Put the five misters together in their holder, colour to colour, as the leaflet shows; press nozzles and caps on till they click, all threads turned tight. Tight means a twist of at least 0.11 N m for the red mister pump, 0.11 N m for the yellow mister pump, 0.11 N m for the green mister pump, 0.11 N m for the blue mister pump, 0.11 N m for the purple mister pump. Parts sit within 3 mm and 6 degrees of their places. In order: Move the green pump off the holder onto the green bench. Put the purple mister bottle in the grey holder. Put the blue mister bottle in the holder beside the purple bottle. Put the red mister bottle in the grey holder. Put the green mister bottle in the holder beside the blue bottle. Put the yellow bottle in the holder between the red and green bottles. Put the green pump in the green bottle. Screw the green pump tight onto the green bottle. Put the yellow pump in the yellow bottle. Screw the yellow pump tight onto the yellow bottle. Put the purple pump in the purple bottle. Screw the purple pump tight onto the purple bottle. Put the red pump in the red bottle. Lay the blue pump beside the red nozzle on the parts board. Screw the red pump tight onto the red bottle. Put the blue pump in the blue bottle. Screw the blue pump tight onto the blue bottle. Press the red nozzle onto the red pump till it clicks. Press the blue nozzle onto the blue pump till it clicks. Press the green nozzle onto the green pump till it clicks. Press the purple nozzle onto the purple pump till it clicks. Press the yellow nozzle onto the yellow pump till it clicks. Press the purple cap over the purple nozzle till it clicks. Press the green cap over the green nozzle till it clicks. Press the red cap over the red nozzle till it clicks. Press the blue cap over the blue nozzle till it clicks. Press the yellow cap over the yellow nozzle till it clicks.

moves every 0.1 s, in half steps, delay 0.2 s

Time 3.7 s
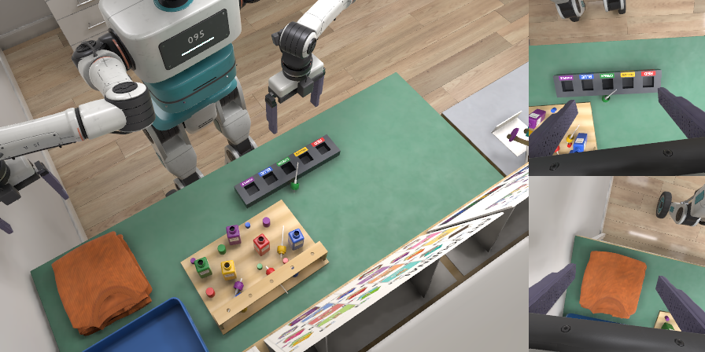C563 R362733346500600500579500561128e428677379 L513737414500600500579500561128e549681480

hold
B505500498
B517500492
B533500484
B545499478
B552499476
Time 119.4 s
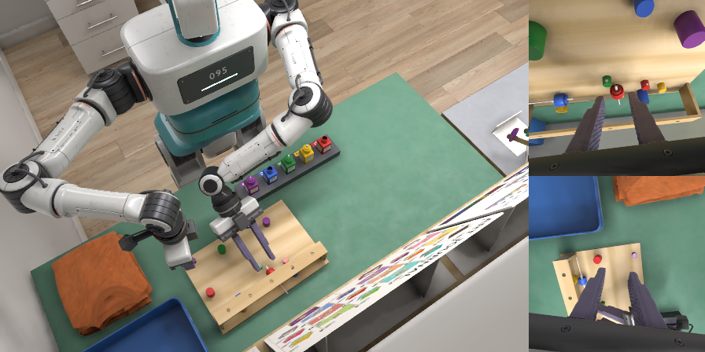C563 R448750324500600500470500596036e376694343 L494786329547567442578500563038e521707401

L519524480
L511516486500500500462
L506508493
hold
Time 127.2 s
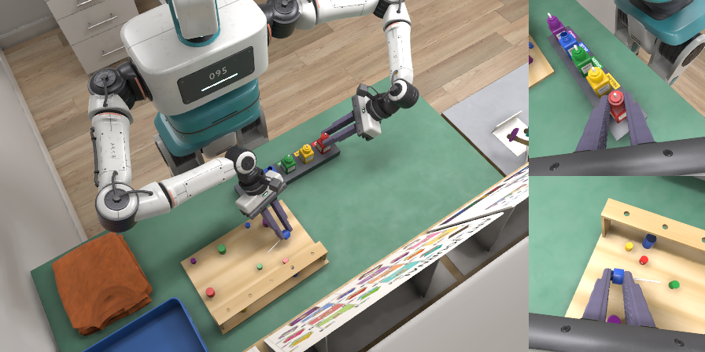C563 R507784351540583462431501428019e417711338 L537776422432573498496500600023e580714498

hold
R500500500 L500500500500500500519
hold
hold
hold
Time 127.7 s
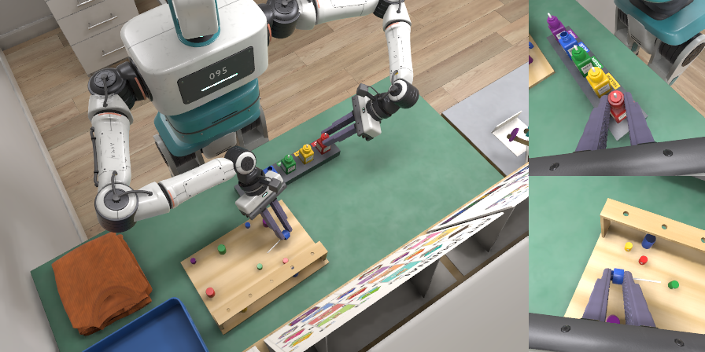C563 R507784351540583462431501428019e417711338 L537776422432573498496500600023e580714498

hold
hold
R500506500 L504492501504494499500
R500518500498500501500 L508480500511488496500
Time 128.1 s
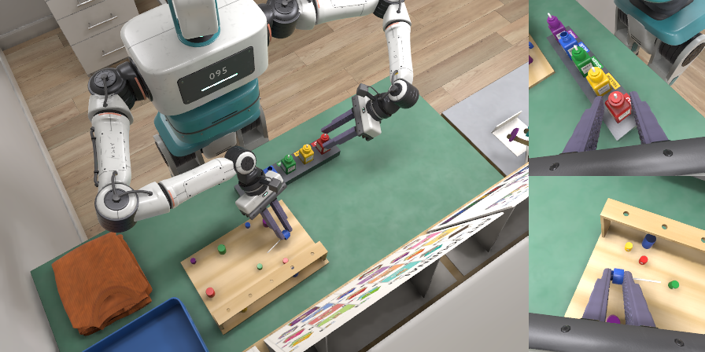C563 R507784351540583462431501428019e417711338 L537776422432573498496500600042e580714498

R500526500 L510474500527468492500
R498526500 L508480502549440485500
R498520500 L505484503562422480500
L502488500563414478500
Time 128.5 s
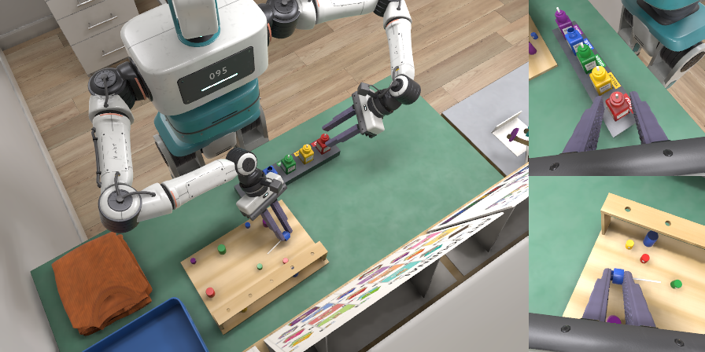C563 R507789351540583461431499428019e418714339 L538772422436577497477484596042e580713499

L500490500559410477500
L498492500554406478500
L496494499548404478500
L496496499544404479500
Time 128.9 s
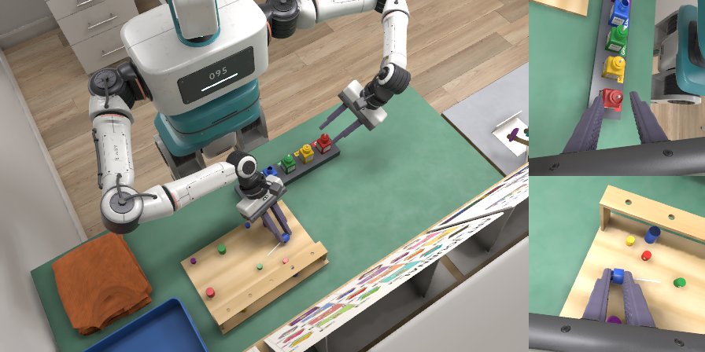C563 R506790351540583461431499428019e418714339 L539769422453588498421459546042e580711498

L496498499538404478500
L496500499534402477500
Re500500500 L496502499530400478500e506488475
L496504499523400479500
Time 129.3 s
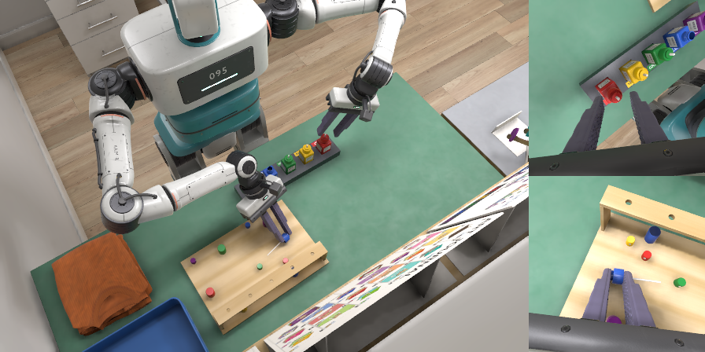C563 R506790351540583461431499428019e418714339 L538768422470595499410471468042e581710494

L496506499520400478500
L496510499516396477500
L498512500511402478500
L500512500506424483500
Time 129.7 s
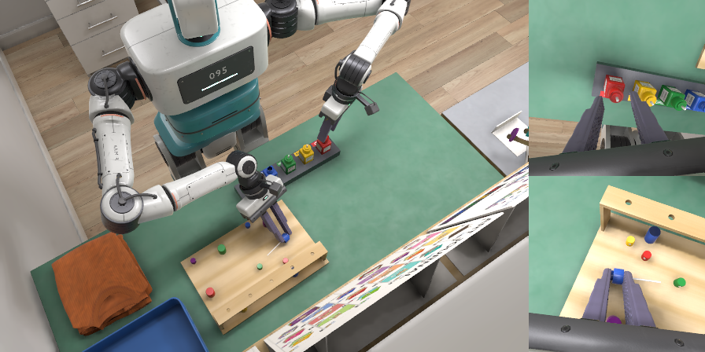C563 R506790351540583461431499428019e418714339 L537770422488599499457494410042e582708486

R500500500500500500510 L500512500502450490500
L500508500501478496500
L500502500500494498500
hold
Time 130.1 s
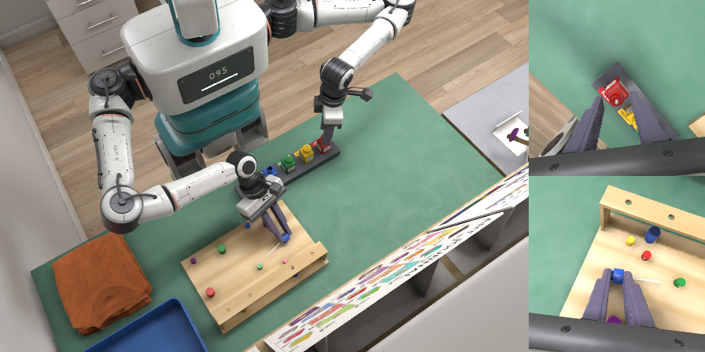C563 R506790351540583461431499428019e418714339 L537772422500600500506500400042e583709481

hold
hold
L500516500500500502492
L500530502500500502460e501504506
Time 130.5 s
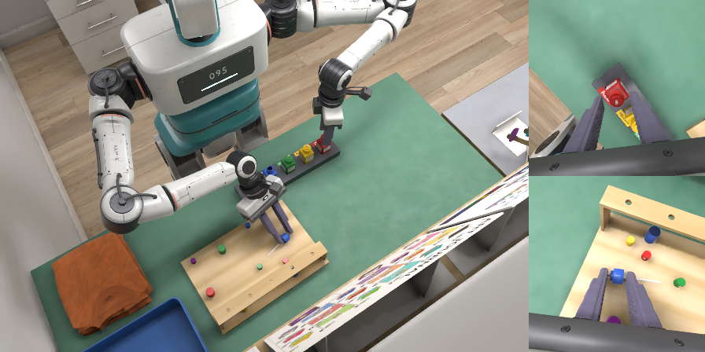C563 R506790351540583461431499428029e418714339 L537772422500600500507500400042e583709481

Re504494501 L500522502500500500460
L500506500498500500460
L500500500500502500471
hold
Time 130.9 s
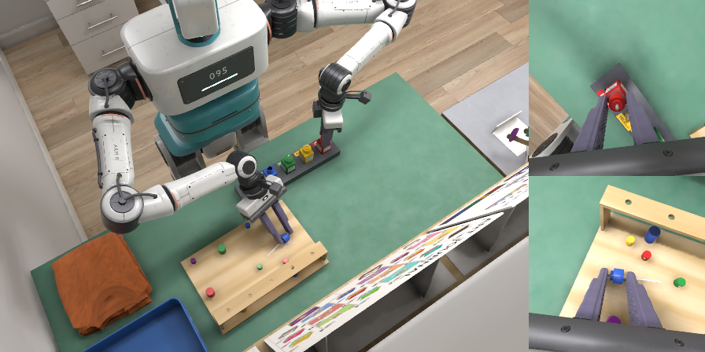C563 R506790351540583461431499428029e419714339 L537776422500600500507500400023e583709482

L500500500500500500500
R500498500 L500500500500506500500
R500488502 L500500500500544500500
R497478503499496504500 L500500500500584500500
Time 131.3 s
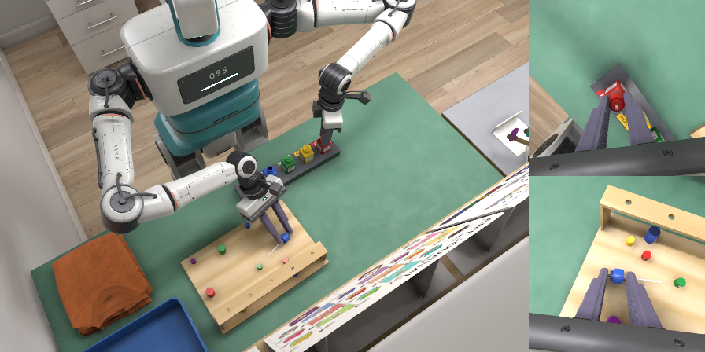C563 R506790351540583461431499428029e419714339 L537776422500600500504500400023e583709482

R495468505495476523500 L500500500500598500500
R497460505489452547509 L500500500498602500500
R501462504488432561500 L500500500498604501500
R506472501490420568500 L500500500500602502500e500496500
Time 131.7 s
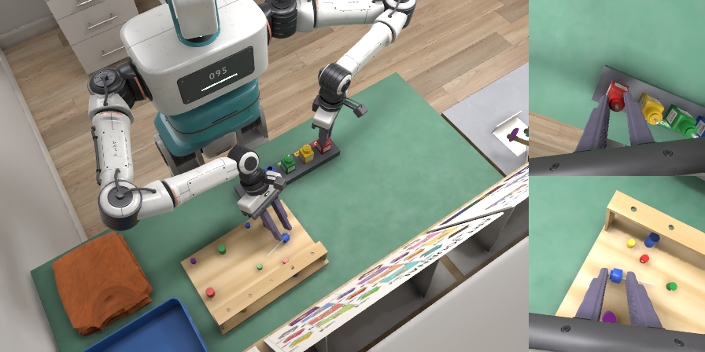C563 R506783352531588464447485417029e422705339 L537776422500600500438500421023e583710482

R510480500497416567500 L500500500500600500500
R510488502503416564500 L500500500500600500500
R510500502512414562500 L500500500500600500500
R510512502517416557500 L500502500500602500500
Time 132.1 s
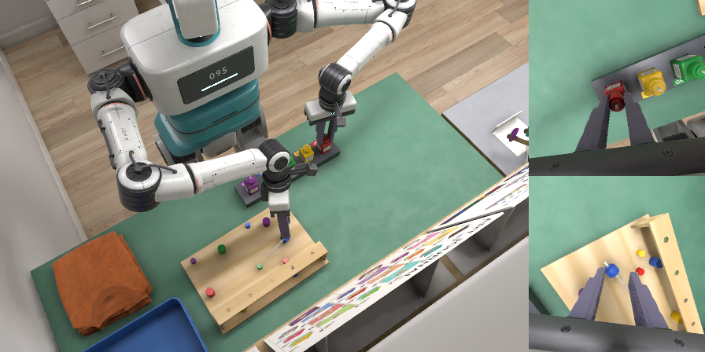C563 R507779352504596472518472406038e436696346 L537776422500600500401500488023e583710482

R504518501517434543500 L500502500500602500500e501496502
R499518498512456527500 L500500500500602500500
R499510496505476514500 L500500500500602500500
R500504500501492504500 L500500500500604500500
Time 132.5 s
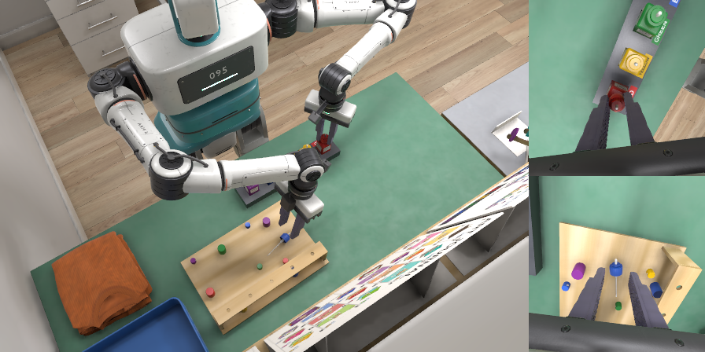C563 R508782352482596481567498426038e448700353 L537777422500600500421500561023e583709482

L500500500500604500500
L500500500500602500500e502494500
R500500498 L500500500500602500500
L500500500500602500500
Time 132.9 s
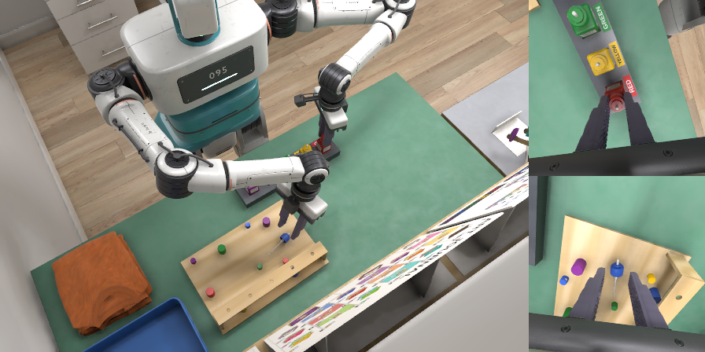C563 R508782352481596481569500428038e449701353 L537777422500600500489500599023e583709482

L500500500500602500500
L500500500500604500500
L500500500500604500500e500494498
L500500500500602500500
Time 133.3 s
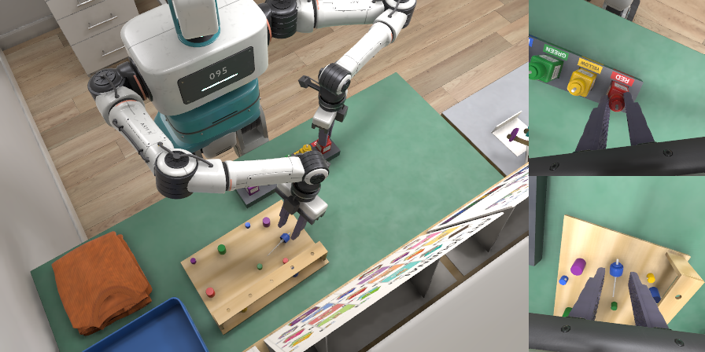C563 R509782352481596481569499428038e449701353 L537777422500600500563500578023e583710482

L500500500500602500500
L500502500500604500500
L500502500500604500500
L500500500500598500510
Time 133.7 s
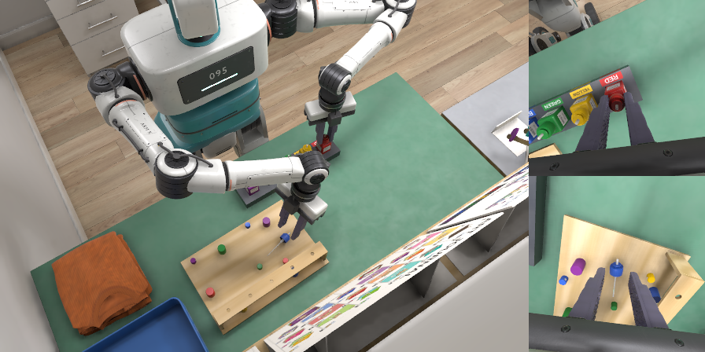C563 R509782352481596481569499428038e449701353 L537777422500600500600500510023e583710482

L500500500500562500500
L500500500500522500500
hold
hold
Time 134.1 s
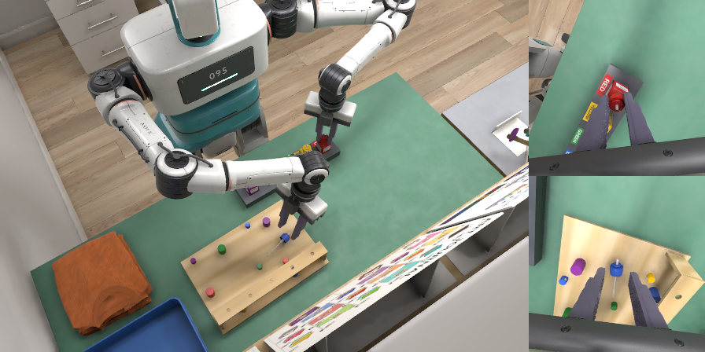C563 R508782352481596481569499428038e449701353 L537777422500600500593500463027e583710482

hold
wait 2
R499508498500498500500 L500500500500458500500e501494502
R495520497500496500500 L500500500500414500500
R491534494500494502500 L500500500500400500500
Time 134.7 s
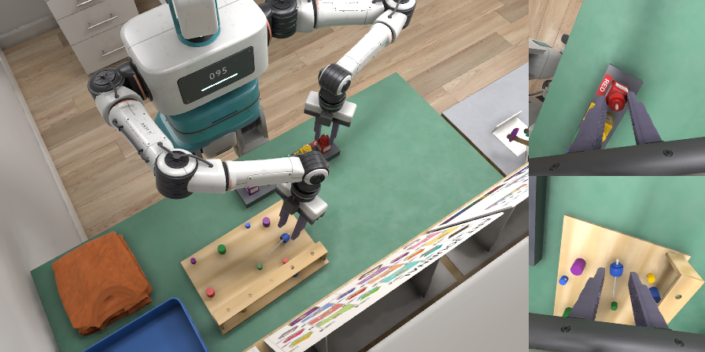C563 R509782352481596481569499428038e449701353 L537777422500600500594500467033e583710482

R492540492500494502500 L500500500500400500500
R493534494 L500500500500400500500e500494498
R495522495 L500500500500400500500
R499512498 L500500500500400500500
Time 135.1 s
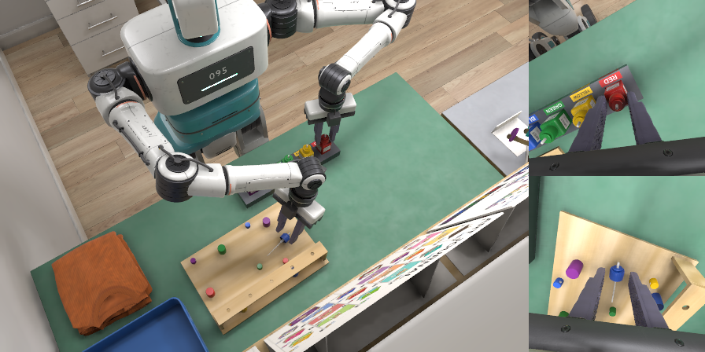C563 R507790351480596480572500431038e448705352 L537777422500600500591500541033e583709482

L500500500500398500500
R500500500 L500500500500398500500
L500500500500400502500
L500500500500400502500e500494502
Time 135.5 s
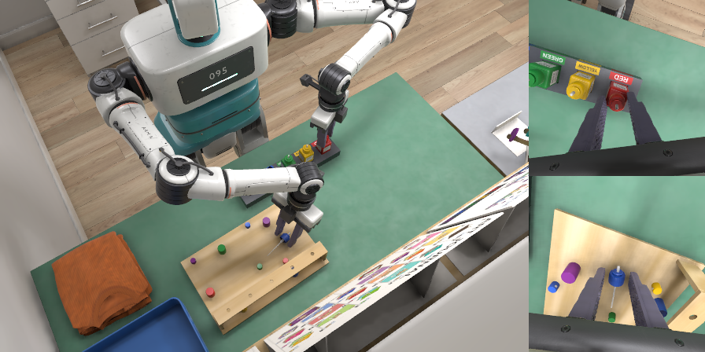C563 R506792350481596480572500431038e448706352 L537777422500600500536500593033e583710482

L500500500500400500500
L500500500500400500500
L500500500500400500500
L500500500500400500500
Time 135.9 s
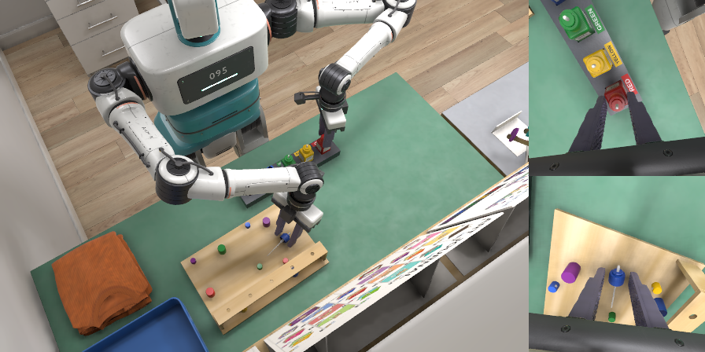C563 R506792350481596480572500431038e448706352 L537777422500600500460500592033e583709482

L500500500500400500500
L500500500500400500500e500494498
L500500500500400500500
L500500500500398500500
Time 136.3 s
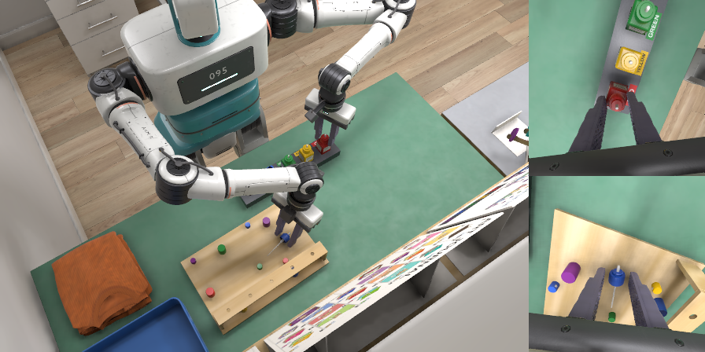C563 R506792350481596480572500431038e448706352 L537777422500600500407500538033e583710482

L500500500500398502500
L500500500500400500500
L500500500500400500500
L500500500500400500500e500496500
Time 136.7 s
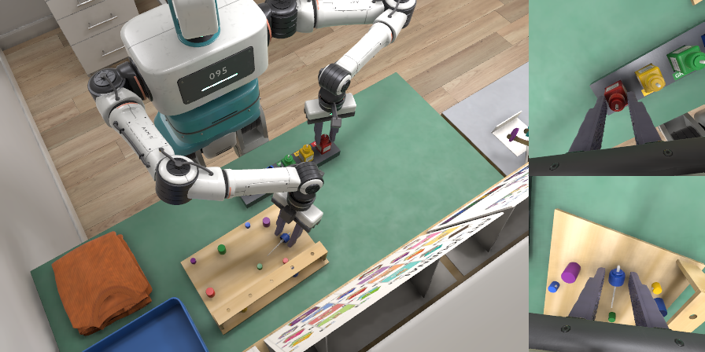C563 R506792350481596480572500431038e448706352 L537777422499600500408499461033e583710482

L500500500500400500500
L500500500500400500500
L500500500502406500500
L500500500502442500500
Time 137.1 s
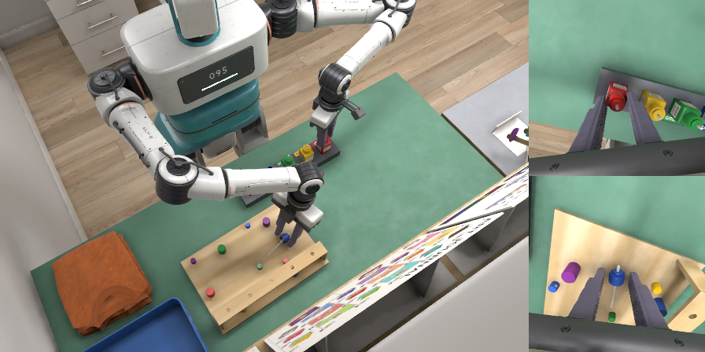C563 R506792350481596480572500431038e448706352 L537777422500600499461499408033e583710482

hold
L500500500500498500500
R500500500500500500462 L500500500500500500467
hold
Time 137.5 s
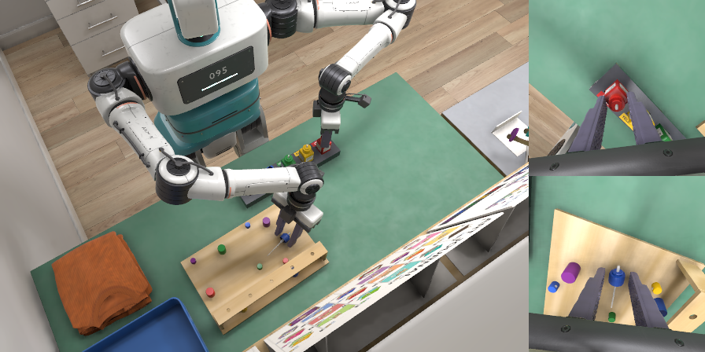C563 R506792350481596480572500431038e448706352 L537777422500600500495500400033e583710482

hold
hold
hold
hold
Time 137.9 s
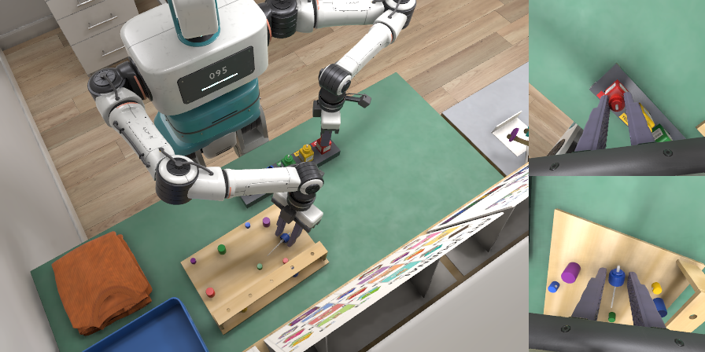C563 R506792350481596480572500431023e448706352 L537777422500600500496500400023e583710482

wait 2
L500500500500544500500e501496502
L500500500498588500500
L500500500498602500500
L500500500500604500500
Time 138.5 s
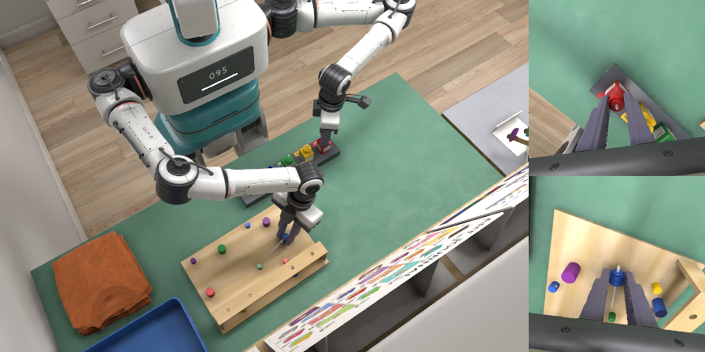C563 R506792350481596480572500431023e448706352 L537777422500600500472500404023e583710482

L500500500500604500500e500494498
L500500500500604500500
L500500500500604500500
L500500500500602500500
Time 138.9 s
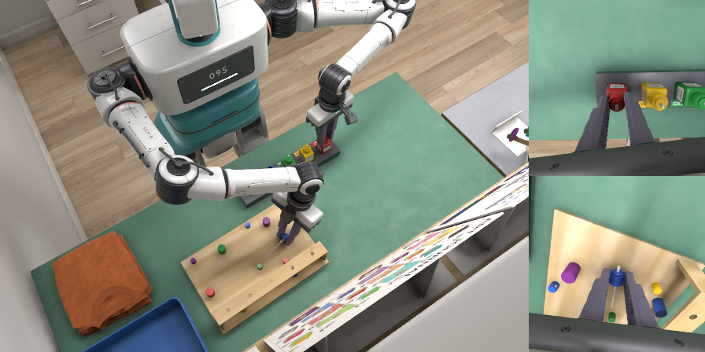C563 R506792350481596480572500431023e448706352 L537777422500600500412500453023e583710482

L500500500500602500500
L500500500500604500500e501496502
L500500500500604502500
L500500500500604502500
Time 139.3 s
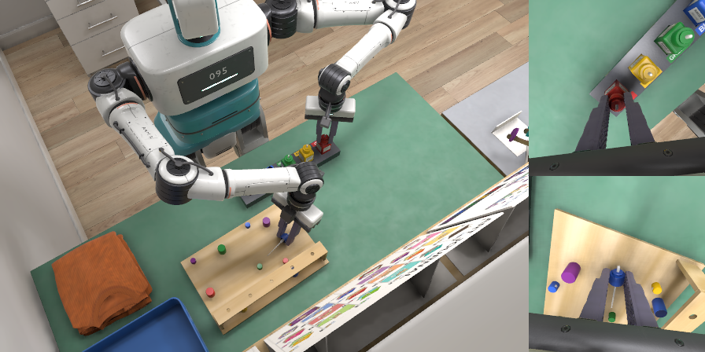C563 R506792350481596480572500431023e448706352 L537777422500600500405500530023e583710481

L500502500500604500500
L500502500500604500500
L500500500500602500500e502494500
L500500500500602500500
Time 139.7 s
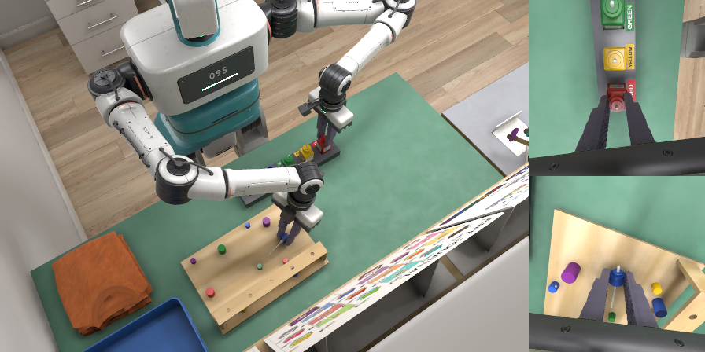C563 R506792350481596480572500431023e448706352 L537777422500600500455500590023e583710482

L500500500500604500500
L500500500500604500500
L500500500500604500500
L500500500500604500500e501498502
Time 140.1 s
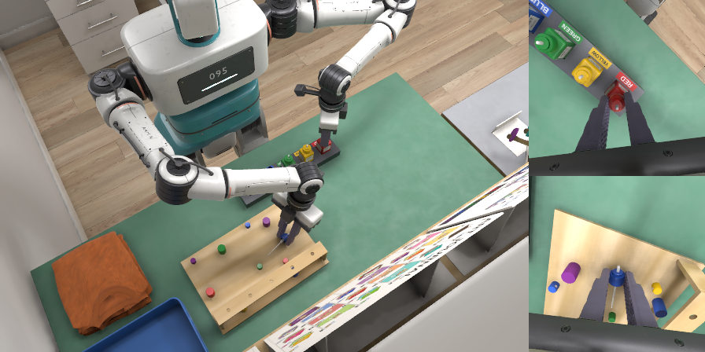C563 R506792350481596480572500431023e448706352 L537777422500600500533500594023e583710482

L500500500500604500500
L500502500500602500500
L500502500500604500500
L500500500500598500500e502494500
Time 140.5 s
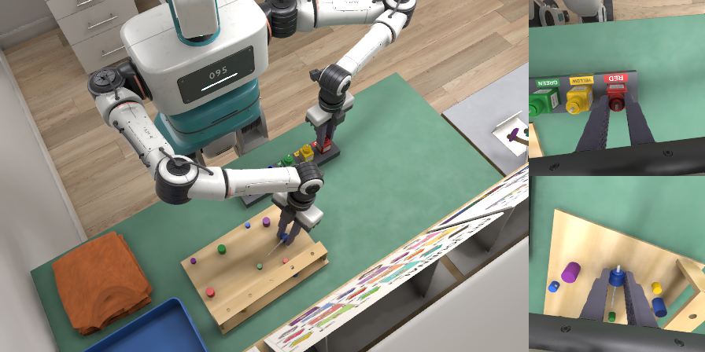C563 R506792350481596480572500431023e448706352 L537777422500600500590500543023e583710482

L500500500500562500500
L500500500500522500500
hold
hold
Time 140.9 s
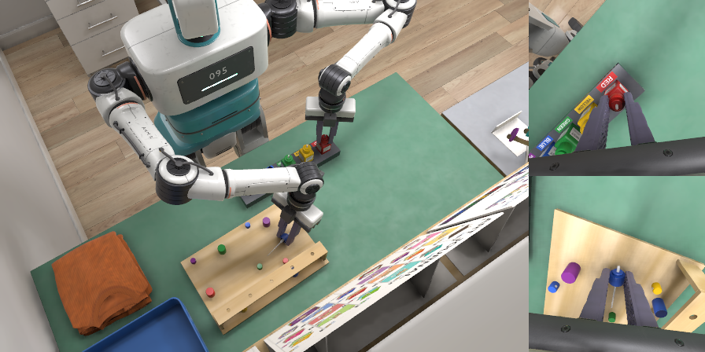C563 R506792350481596480572500431023e448706352 L537778422500600500600500490023e583709482

hold
hold
L500500502
hold
hold
L500500502500506500513
hold
L500500502500504500500
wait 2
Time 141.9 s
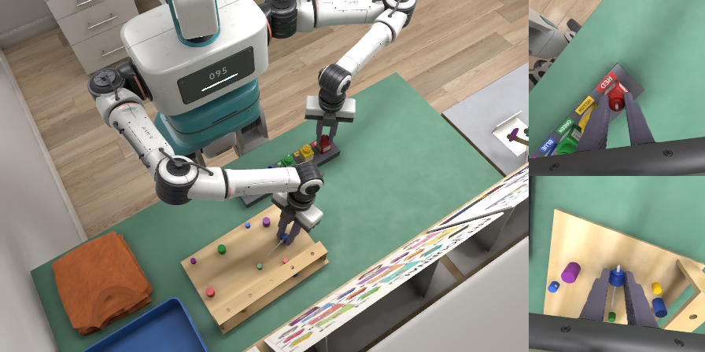C563 R506792350481596480572500431023e448706352 L537778422500600500599500489023e583709482

hold
R500496500 L500496500
R500486500 L500490500
R498468508513496499500 L500476500
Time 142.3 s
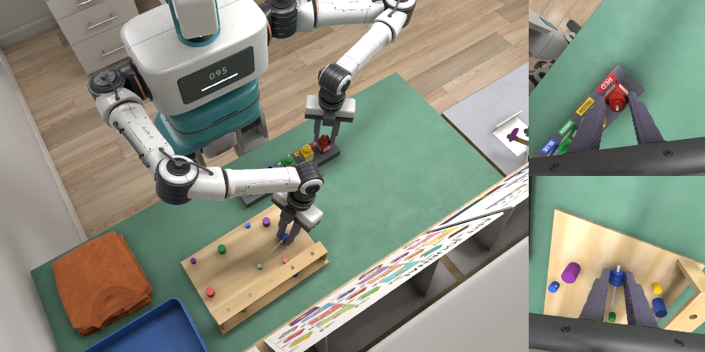C563 R506792350481596480572500431023e448706352 L537778422500600500599500488036e583709482

R495448521531488499500 L500458498500498500500
R490440541550480497500 L502440482500490500500
R485444562565474495500 L506422456500480500500
R483450572572470490500 L511422427502470500500
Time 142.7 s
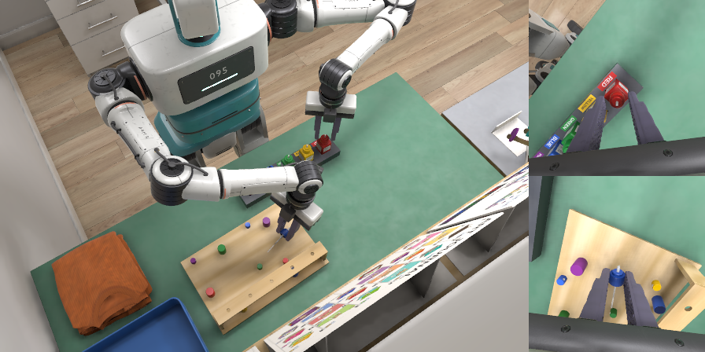C563 R506783354482598494577510436023e443703348 L537770422500600500599500489036e583706481

R483452574574470484500 L515436403502462500500e492462412
R483450572574472480500 L516454387500458500500
R484448570575474477500 L518466379500456500500
R484446570574478474500 L515486391500460500500
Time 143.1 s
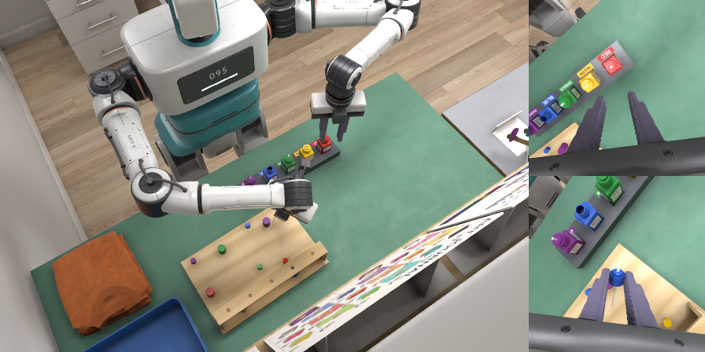C563 R502771369488590543590528467023e434711344 L540755404499600500599501514036e581699462

R482444570573480470500 L512516414499468498500
R484446570569484469500 L511530445497478497500
R485452573565488470500 L506528475496488499500
R489468563551492475500 L501518494498496500500
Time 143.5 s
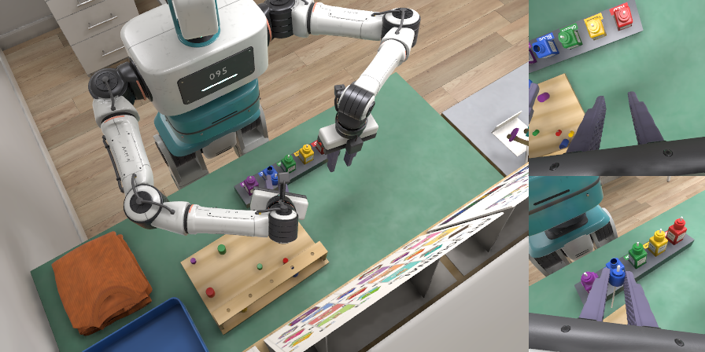C563 R498759385494556583599516496023e428725343 L542754383499600501592500540036e577699447

R494486542530496485500 L500508500
R497498522514500495500
R500502508504500499500
hold
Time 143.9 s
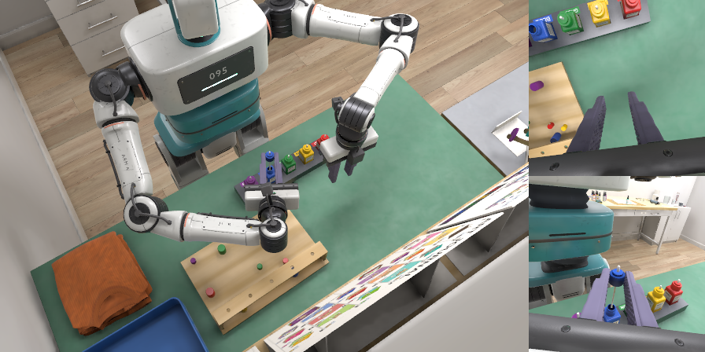C563 R497753396496529596600501504023e425735345 L543757381500600500590500543036e577700447

R500500500
hold
R500506502
R500516502
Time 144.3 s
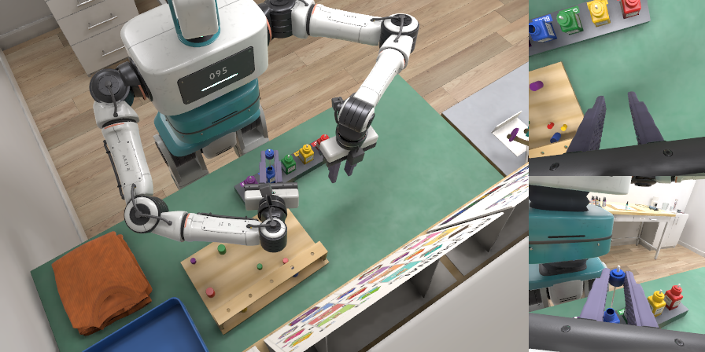C563 R496753397496527596600500504023e425736345 L543757381500600500590500543036e577700447

R499526504500500502500
R500530502
R500540500
R500556500e502514509
